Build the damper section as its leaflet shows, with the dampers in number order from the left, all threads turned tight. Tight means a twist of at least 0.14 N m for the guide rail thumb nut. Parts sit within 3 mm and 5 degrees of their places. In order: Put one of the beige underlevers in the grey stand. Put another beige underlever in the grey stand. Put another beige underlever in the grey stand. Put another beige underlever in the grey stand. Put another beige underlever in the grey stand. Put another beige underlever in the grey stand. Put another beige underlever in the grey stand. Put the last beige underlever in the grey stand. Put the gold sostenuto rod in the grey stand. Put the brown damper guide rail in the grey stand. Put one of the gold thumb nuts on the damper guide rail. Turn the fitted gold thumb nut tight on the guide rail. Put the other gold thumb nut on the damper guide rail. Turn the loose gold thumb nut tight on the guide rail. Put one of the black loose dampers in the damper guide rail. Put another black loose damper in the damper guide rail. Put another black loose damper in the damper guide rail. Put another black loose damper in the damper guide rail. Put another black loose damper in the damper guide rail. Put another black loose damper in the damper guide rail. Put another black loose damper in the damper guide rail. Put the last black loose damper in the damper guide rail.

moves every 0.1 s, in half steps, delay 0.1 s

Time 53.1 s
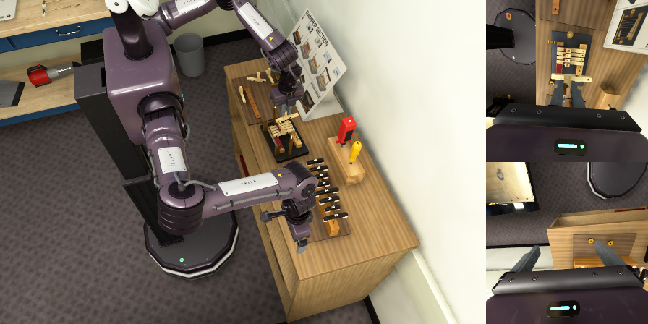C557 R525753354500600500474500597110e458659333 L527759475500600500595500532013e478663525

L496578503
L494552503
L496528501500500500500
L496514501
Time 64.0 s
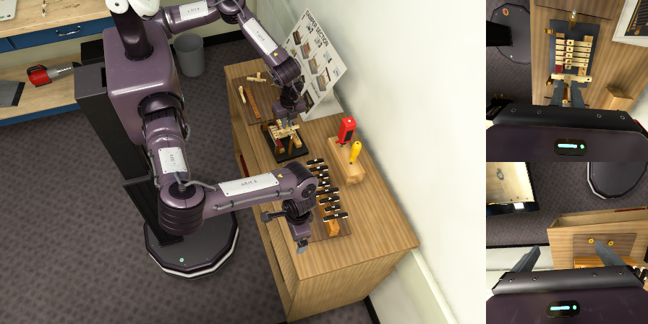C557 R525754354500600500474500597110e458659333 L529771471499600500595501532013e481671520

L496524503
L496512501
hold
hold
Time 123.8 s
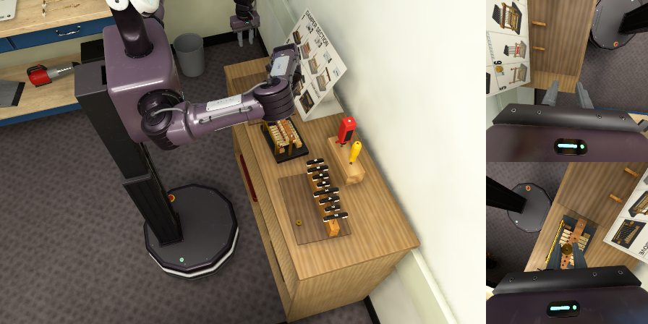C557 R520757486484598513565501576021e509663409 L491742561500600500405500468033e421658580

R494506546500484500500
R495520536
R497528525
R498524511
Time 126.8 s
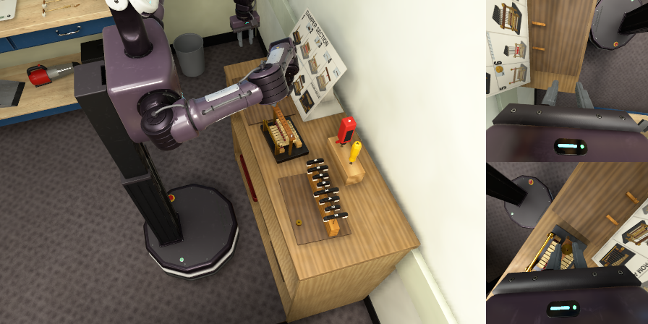C557 R519765498482598511553500585021e507667424 L491742561500600500405500468033e421658580

hold
hold
R497494496
R497490496
hold
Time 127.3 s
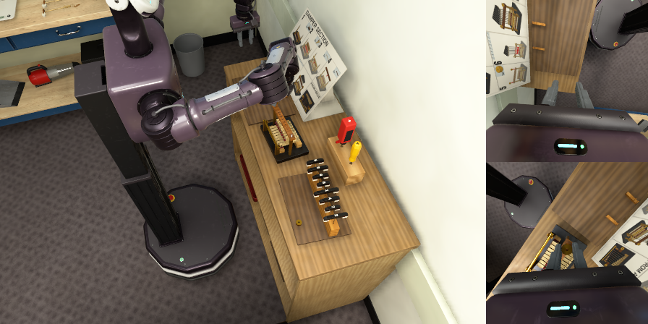C557 R519764498482598511553500585021e507667424 L491741561500600500405500468033e421658580

R498494498
hold
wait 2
R497500496
R497504496
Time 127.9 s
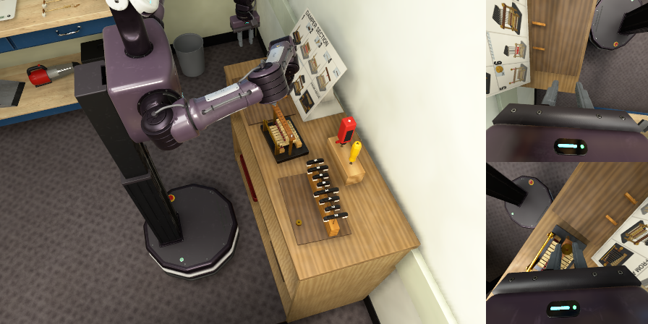C557 R519763498482598511553500585021e506666424 L491742561500600500405500468033e421658580

R497508496502500500500
R497510496
R499510496
R500510498
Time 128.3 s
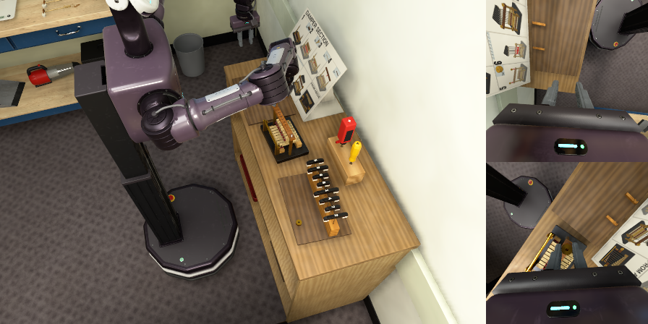C557 R519765498482598511553500585021e507667424 L491741561500600500405500468033e421658580

R498510498
R500508498
R500504498
hold
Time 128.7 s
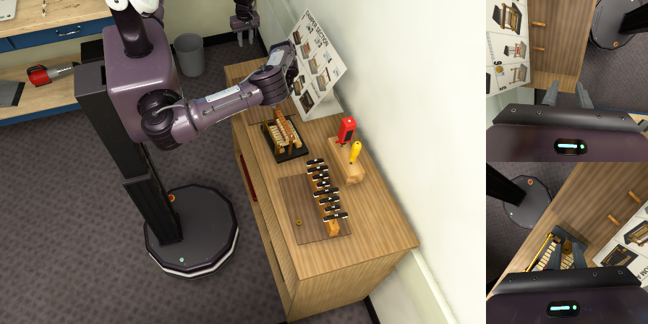C557 R519767498482598511553500585021e507669425 L491741561500600500405500468033e421658580

hold
R500500498
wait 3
R500500498500500500511
hold
hold
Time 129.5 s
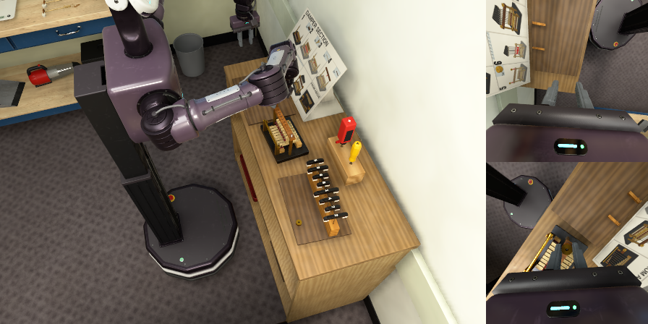C557 R519767498482598511552500585021e507669425 L491741561500600500405500468033e421658580

hold
hold
hold
hold
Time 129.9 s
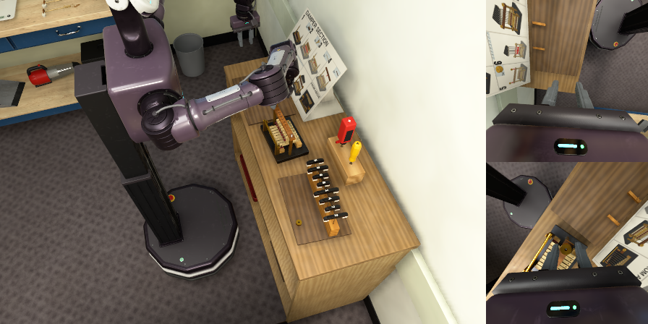C557 R519768498482598511553500585032e507669425 L491742561500600500405500468033e421658580

R497498496496500491500
R499500496490500481500
R499502496485500476500
R499500494485500476500
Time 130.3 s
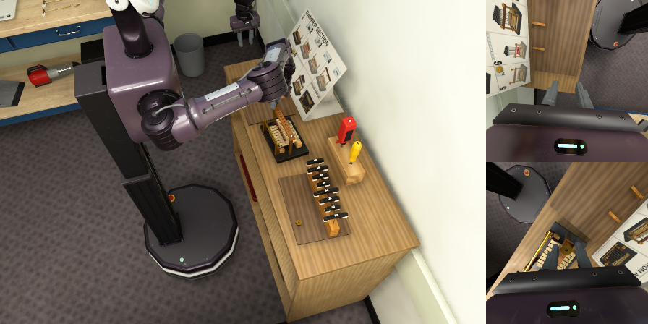C557 R520768498491599506553500585032e506667427 L491741561500600500405500468033e421658580

R499498496491500485500
R501498496497500494500
hold
hold
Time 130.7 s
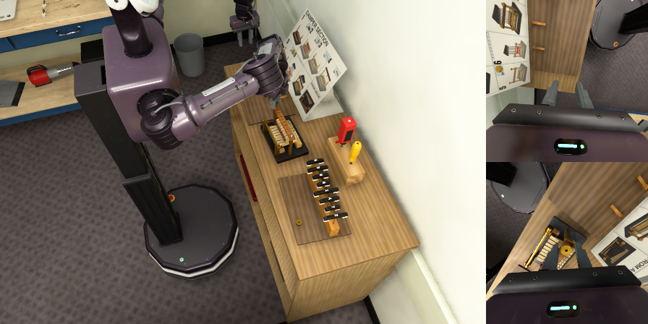C557 R520768498500600500552500585032e503665431 L491741561500600500405500468033e421658580

R497498496500500500479
hold
hold
hold
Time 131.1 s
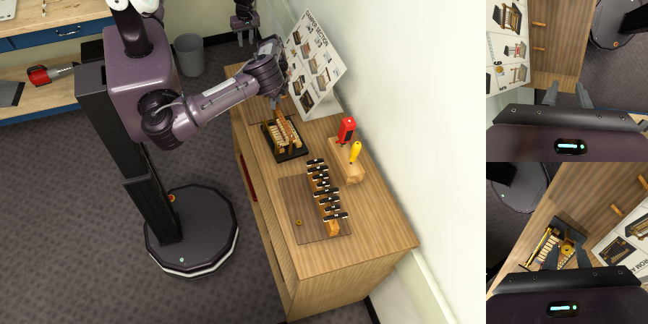C557 R520768498500600500552500585028e503665431 L491742561500600500405500468033e421658580

hold
hold
R500498498500502500500
R500498498500522500500
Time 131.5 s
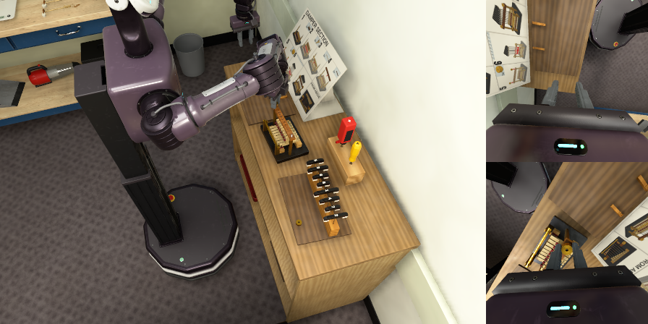C557 R520768498500600500553500585021e503665431 L491741561500600500405500468033e421658580

R498498498502548500500
R498498498500574500500
R500498498500592500500
R500498498502600500500
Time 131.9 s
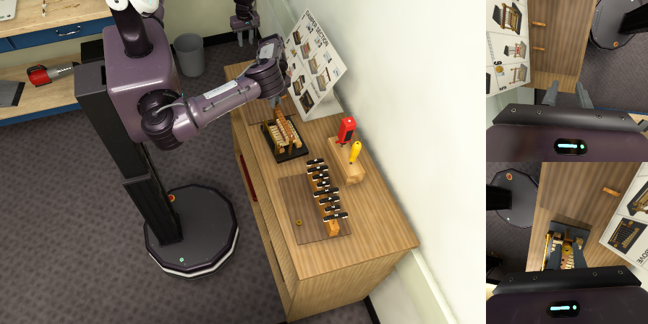C557 R519768498500600500583500555021e504668431 L491741561500600500405500468033e421658580

R500498498502602500500
R500498498500602500500e502514500
R500498498500602500500e497502507
R500498498500602498500e497500507
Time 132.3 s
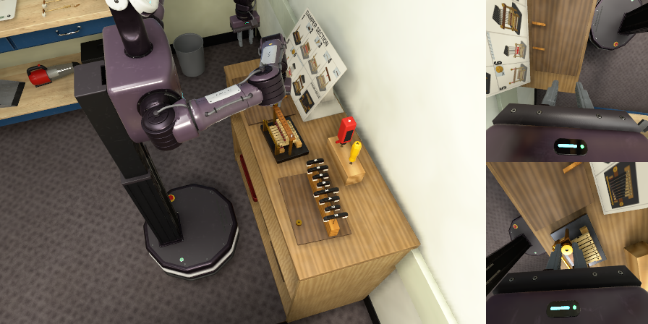C557 R519768498500600500598500480021e506673429 L491741561500600500405500468033e421658580

R500498498500602498500e497500507
R500498498500602500500e499504504
R500498498500602498500e497500507
R500498498500602498500e496494509
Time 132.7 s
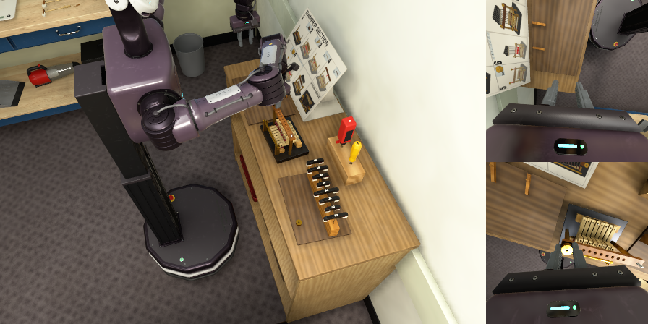C557 R519768498500600500555500417021e506673429 L491741561500600500405500468033e421658580

R500498498500602500500
R502498498500604500500e499504504
R501498496500604500500e497498507
R501498496500602498500e497500507
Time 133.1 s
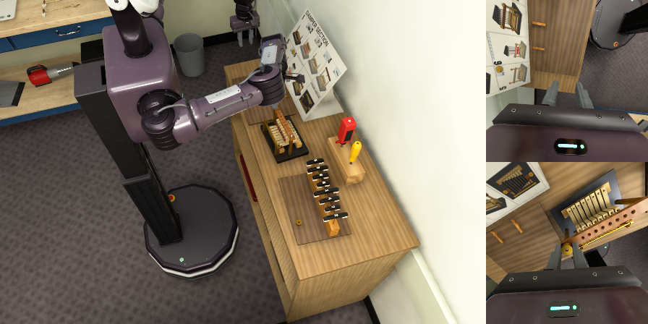C557 R519768498499600500479500402021e506673429 L491741561500600500405500468033e421658580

R501498496500602498500e497500507
R501498496500602500500e499504504
R499498496500602500500e497500507
R499498496498602500500e497500507
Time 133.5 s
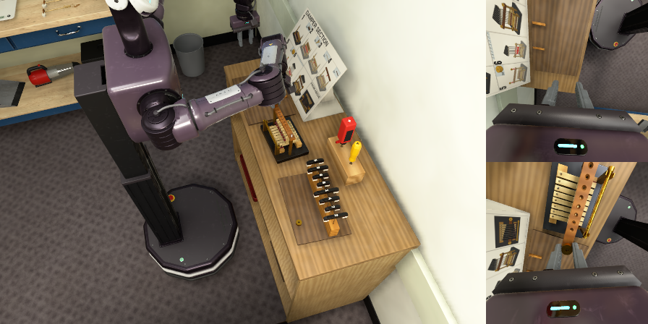C557 R519768498500600500416500445021e506674429 L491741561500600500405500468033e421658580

R499498496498602500500e499504504
R499498496500602500500e497500507
R499498496500604500500e499504504
R499498496500604500500e499504504
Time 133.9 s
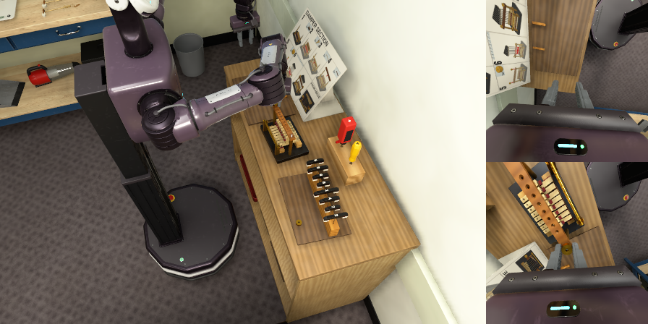C557 R519768498500600500402500521021e506673429 L491742561500600500405500468033e421658580

R499498496500600500500
R499498496500588500500e499508504
R499498496500570500500e497500507
R499498496500542500500
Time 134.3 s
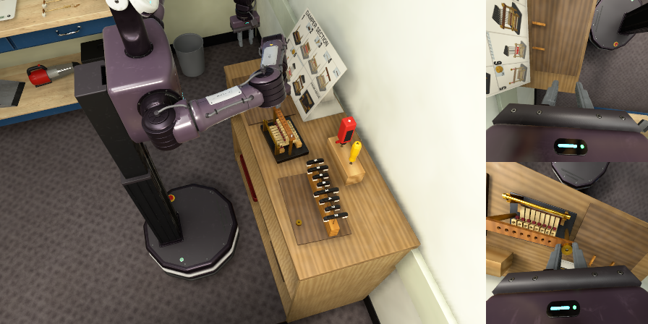C557 R520768498500600500439500580021e506675429 L491742561500600500405500468033e421658580

R499498496500516500500
hold
hold
R499498496500500500510
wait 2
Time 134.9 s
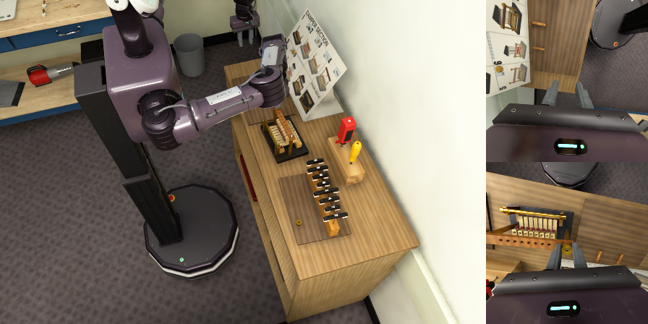C557 R520768498500600500450500587021e506675428 L491741561500600500405500468033e421658580

hold
R495498497500488500500
R496498499500464500500
R498498498500436500500e492480514
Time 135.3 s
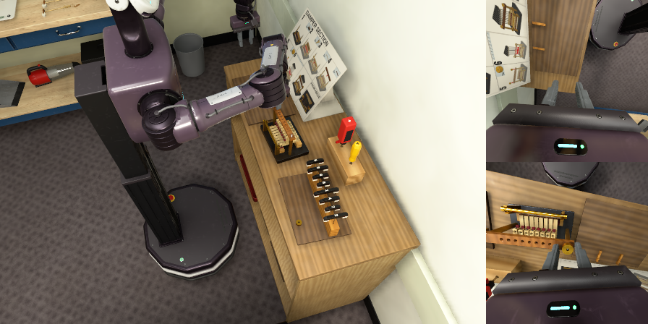C557 R520768498500600500447500585031e506675428 L491742561500600500405500468033e421658580

R497498496500412500500
R495498497500398500500
R497500496500394500500e488472514
R499498496502392500500
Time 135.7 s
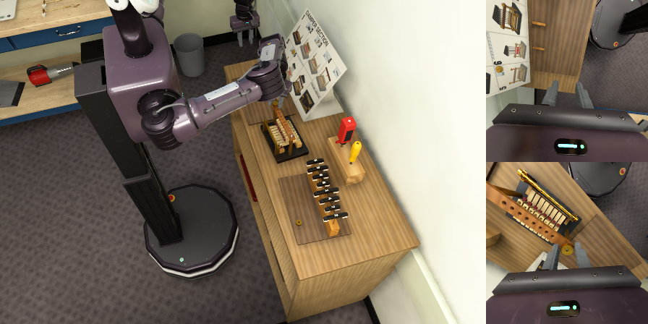C557 R519768498499600500407500538031e505670430 L491742561500600500405500468033e421658580

R497498496500392500500
R497498496500392500500e482470522
R500498498500392500500e487478515
R500498498500392500500e497502507
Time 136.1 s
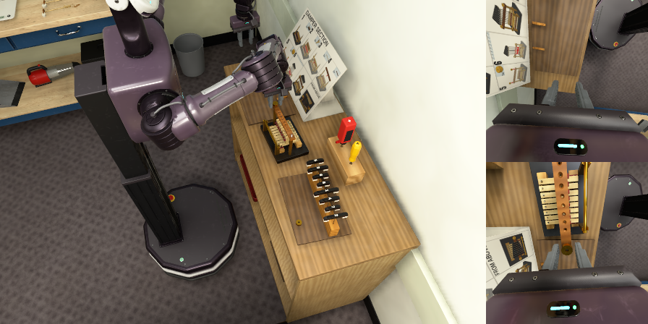C557 R519768498499600500410499457031e502662433 L491742561500600500405500468033e421658580

R499498496502392500500e501506504
R499498496502392500500e497500507
R497498496500392500500e497502507
R497500496500392500500e499506506
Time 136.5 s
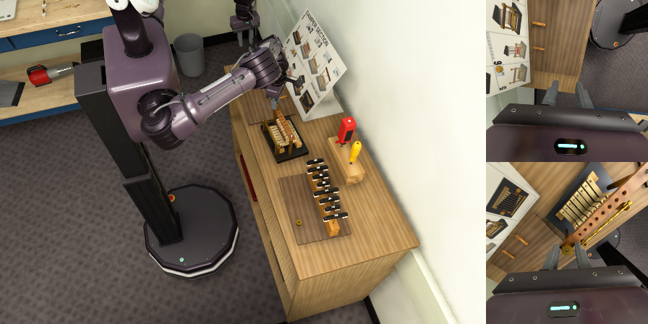C557 R520768498500600500471500404031e501661433 L491742561500600500405500468033e421658580

R498498498500392500500e499506504
R500498498500392500500e499504504
R499498496502390500500e500504502
R497498496502392500500e500502502
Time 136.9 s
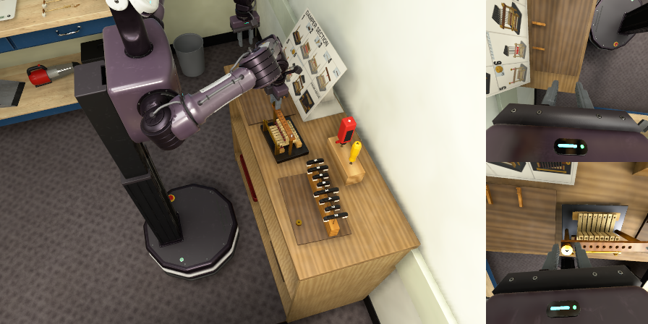C557 R520768498500600499560500420031e501661433 L491741561500600500405500468033e421658580

R497498496500392500500e497502507
R498498498500392500500e497504507
R498500498500392500500e499504504
R499498496500392500500e500504502
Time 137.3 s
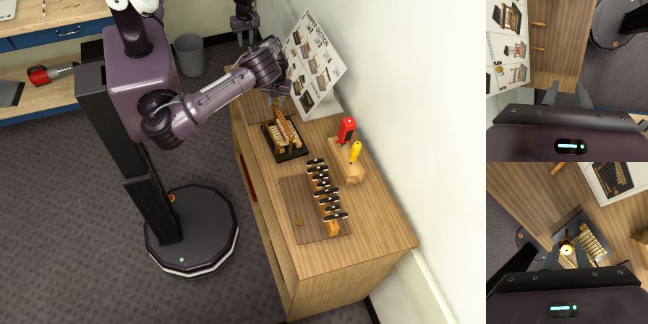C557 R520768498500600500598500481031e501661434 L491742561500600500405500468033e421658580

R499500496500392500500e499504504
R497500496500392500500e499504504
R497498496500392500500e499502504
R497498496500400500500
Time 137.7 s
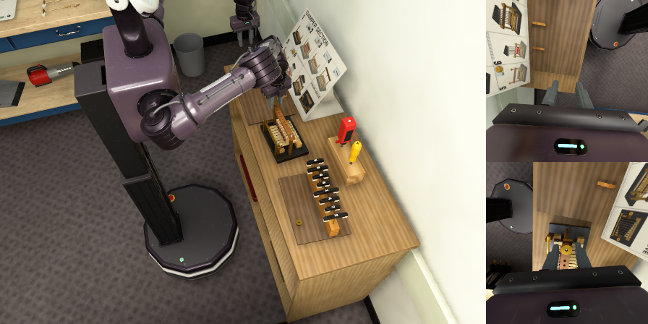C557 R520768498500600500580500560031e501661433 L491742561500600500405500468033e421658580

R498498498500416500500
R498498498500440500500
R497498496500470500500
hold
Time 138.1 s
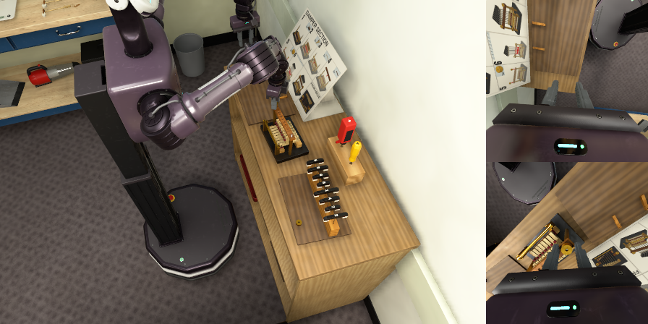C557 R519768498500600500527500596031e499657435 L491742561500600500405500468033e421658580

hold
R500498498500500500480
hold
hold
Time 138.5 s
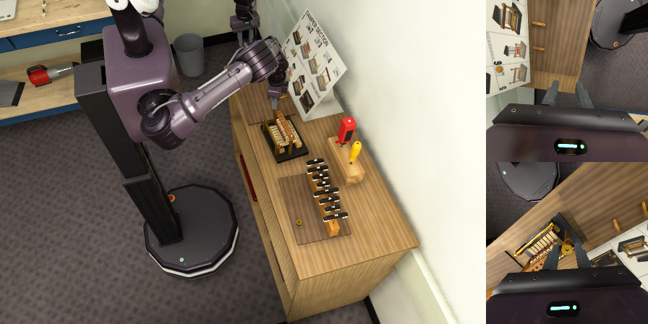C557 R520768498500600500525500597031e499657435 L491741561500600500405500468033e421658580

hold
hold
hold
R497498496502512500500
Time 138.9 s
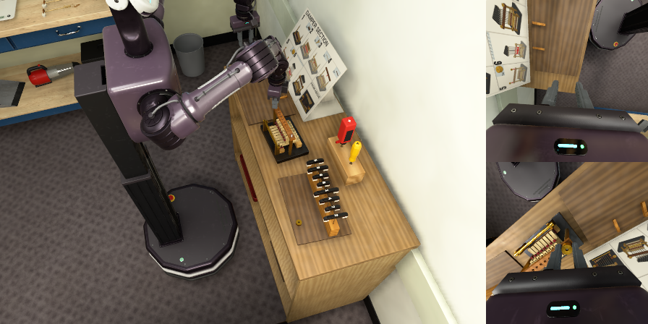C557 R520768498500600500525500597021e499657435 L491741561500600500405500468033e421658580

R497498496502536500500
R498498498500564500500
R498498498500588500500
R498498498502602500500
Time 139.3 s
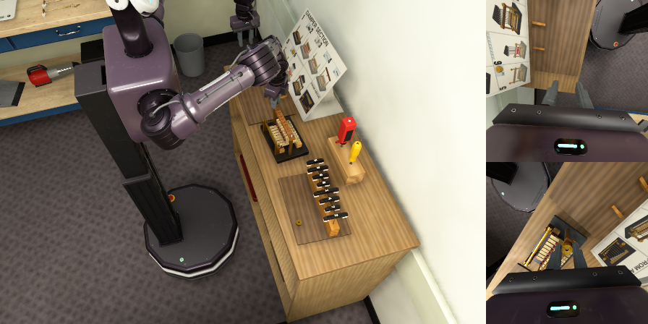C557 R520768498500600500565500576021e501661434 L491741561500600500405500468033e421658580

R498498498502608500500
R498498498502608500500
R498498498502608500500
R500498498500608500500
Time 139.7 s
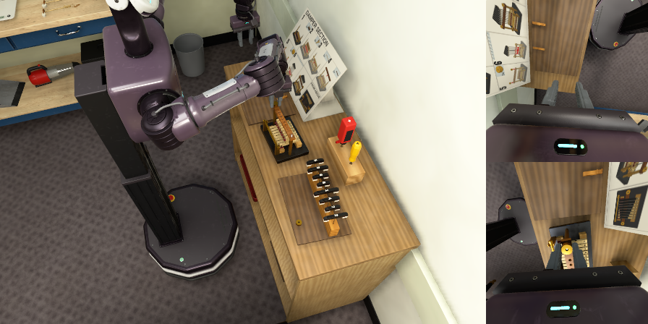C557 R519768498500600500599500513021e504666431 L491741561500600500405500468033e421658580

R500498498500608500500
R500498498502608498500e502524502
R500498498500608498500e500512502
R500498498500608500500e499504504
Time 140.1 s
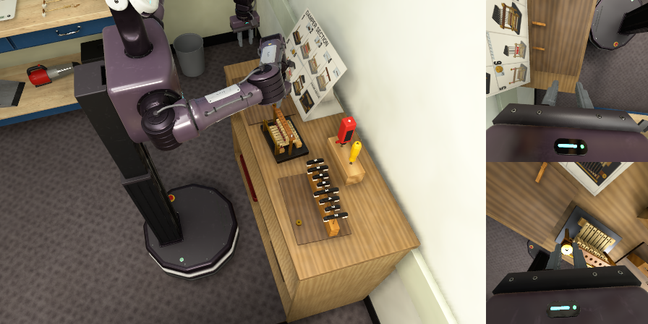C557 R519768498500600500577500436021e506673429 L491742561500600500405500468033e421658580

R502498498500608498500e497500507
R502498498500608498500e499504504
R502498498500610498500e499504504
R502498498500608500500e497498507
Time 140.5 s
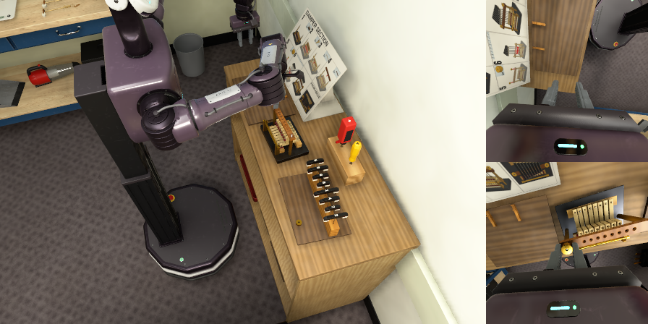C557 R519768498500600500493500400021e506674429 L491741561500600500405500468033e421658580

R501498496500608500500e497500507
R501498496500608498500e497500507
R501498496500608498500e497500507
R501498496500608500500e497500507
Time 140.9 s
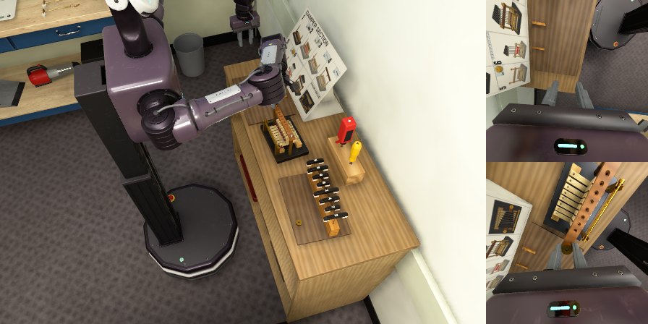C557 R519768498499600500429500430021e506673429 L491742561500600500405500468033e421658580

R501498496500610500500e497500507
R501498496498608500500e499504504
R499498494498608500500e499502504
R499498494500608500500e499502504
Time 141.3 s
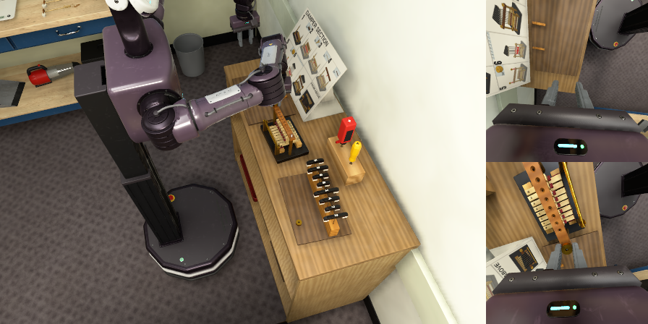C557 R519768498499600500400499506021e506674429 L491741561500600500405500468033e421658580

R499498494500608500500e499506504
R499498494500602500500e497502507
R499498496500584500500
R497498496500560500500e499506504
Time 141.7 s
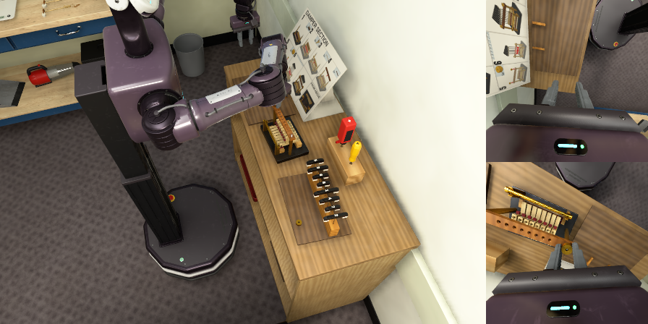C557 R520768498500600500434500575021e506674429 L491742561500600500405500468033e421658580

R497498496500530500500
hold
hold
R497498496500500500510
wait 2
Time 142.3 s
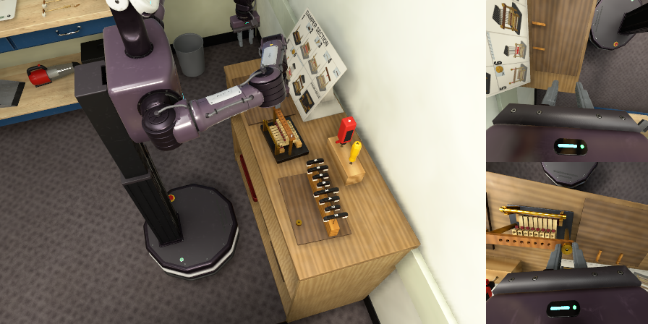C557 R520768498500600501450500587021e506674428 L491742561500600500405500468033e421658580

hold
hold
hold
R499498496500498500500
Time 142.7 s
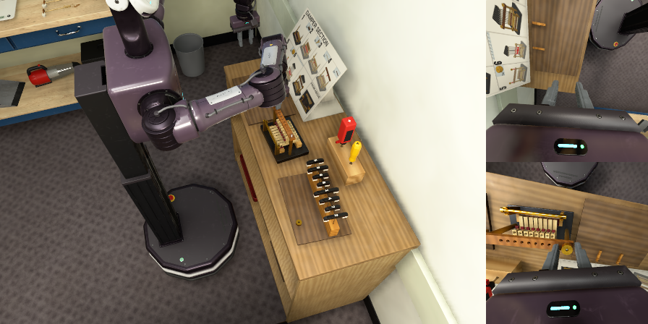C557 R519768498500600500450500587031e506674428 L491741561500600500405500468033e421658580

R499498496500476500500
R497498496500450500500
R498498498500424500500
R497498496500404500500
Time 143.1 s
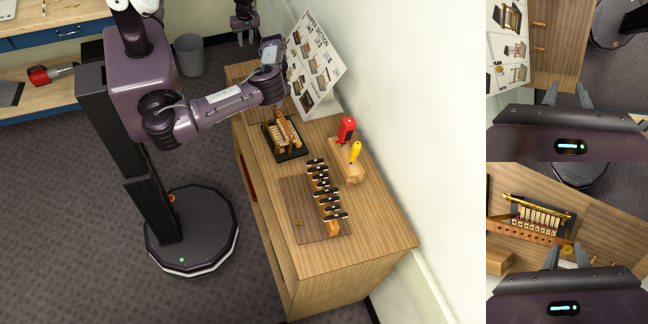C557 R520768498500600500429500570031e506673429 L491742561500600500405500468033e421658580

R497498496500394500500e489470516
R497498496500392500500
R500498498502392500500
R498500498502392500500e485472517
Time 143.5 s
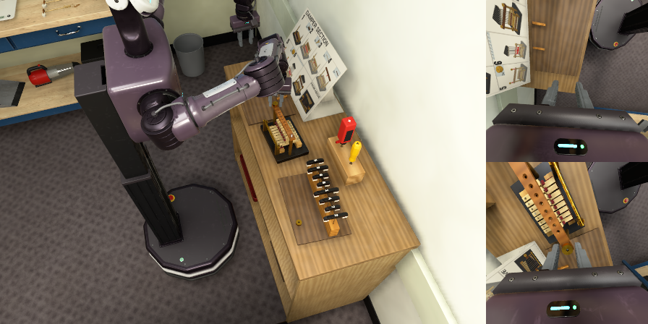C557 R520768498499600500401499487031e503666431 L491742561500600500405500468033e421658580

R497498496500392500500
R499496496500392500500e490486512
R497498496500392500500e497502507
R499500496500392500500e499504504
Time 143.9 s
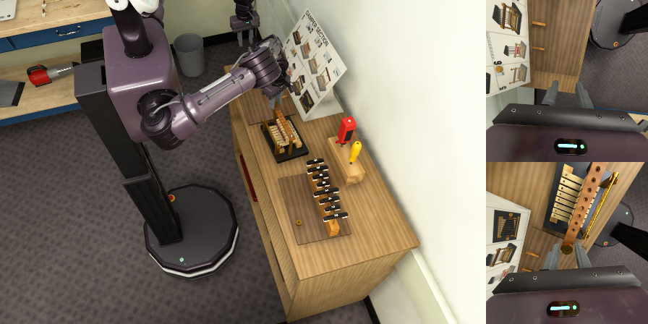C557 R519768498499600499443499418031e501661434 L491741561500600500405500468033e421658580

R499500496502392500500e501508504
R500498498502392500500e500504502
R497498496500392500500e497502507
R498498498500392500500e497502507
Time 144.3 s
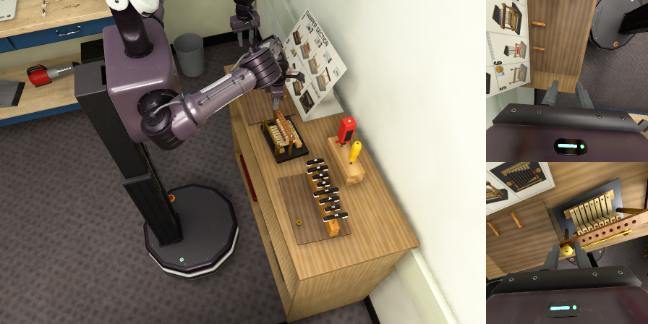C557 R520768498500600500512500401031e501661433 L491741561500600500405500468033e421658580

R498498498500390500500e500506502
R499498496502392500500e500504502
R499498496502392500500e499502504
R497498496500392500500e497502507
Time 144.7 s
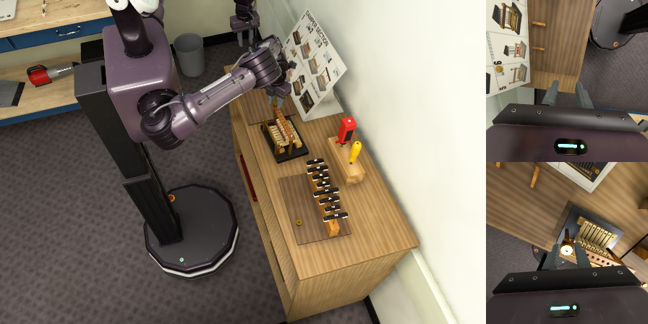C557 R520768498500600500582500442031e501661433 L491742561500600500405500468033e421658580

R497498496500392500500e498504509
R500498498500392500500e500506502
R500498498500392500500e500506502
R497500496500392500500e499504504
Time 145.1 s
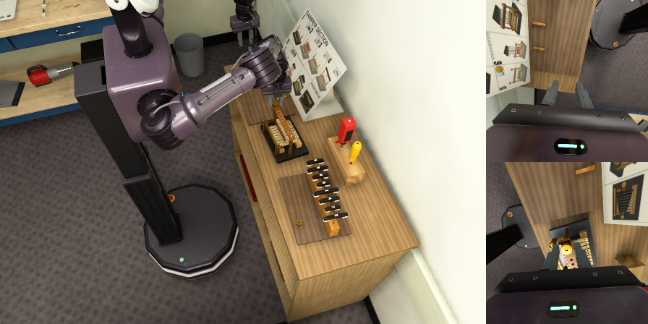C557 R520768498500600500598500522031e501661433 L491741561500600500405500468033e421658580

R497500496502392500500e497498505
R497498496500394500500e497500505
R497498496500406500500
R498498498500426500500
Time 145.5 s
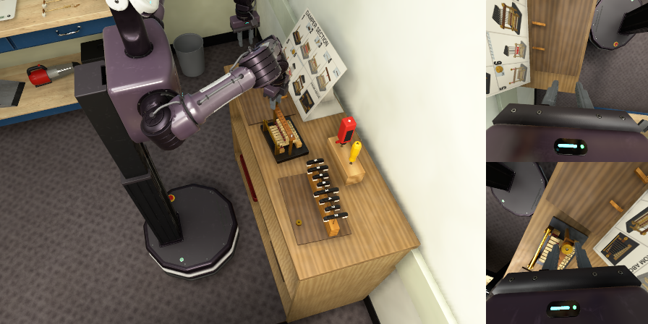C557 R520768498500600500551500586031e501660433 L491742561500600500405500468033e421658580

R498498498500456500500
R498498498500484500500
hold
R499498496500502500480
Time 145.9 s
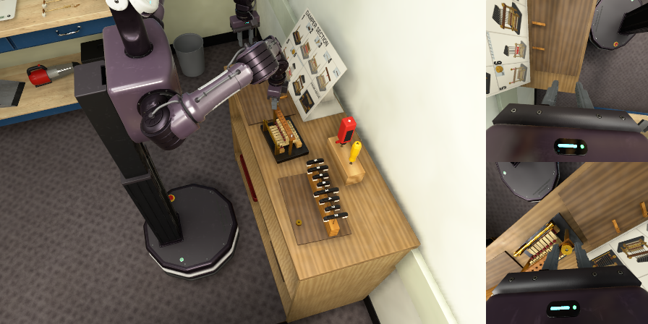C557 R520768498500600500525500597031e500658435 L491741561500600500405500468033e421658580

hold
hold
hold
hold
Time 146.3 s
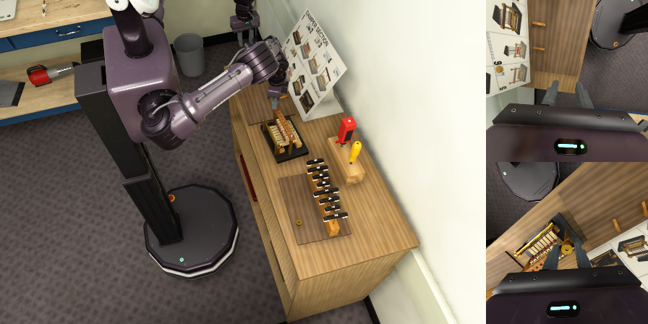C557 R520768498500600500526500597021e500658435 L491741561500600500405500468033e421658580

hold
hold
R497500496502522500500
R497500496502550500500
R498500498500576500500
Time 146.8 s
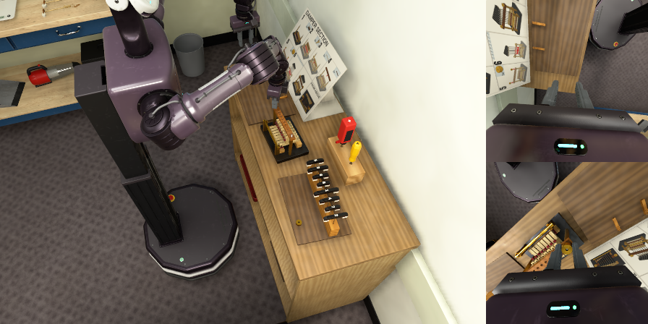C557 R520768498500600500533500595021e500659434 L491742561500600500405500468033e421658580

R498500498500598500500
R498500498500606500500
R498498498502608500500
R500498498502610500500
